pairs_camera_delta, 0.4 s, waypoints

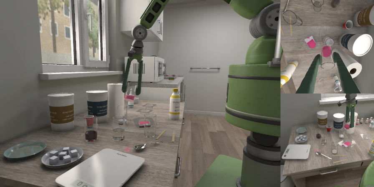R -52 -20 1003, -15 91 38, -97 -20 11, 58. Camera 1084, 1 -99 -14

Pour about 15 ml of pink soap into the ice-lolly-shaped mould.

position x=+27 y=+24 z=+57 rotation rx=-12.8 ry=+10.7 rz=+2.9 grip=-9
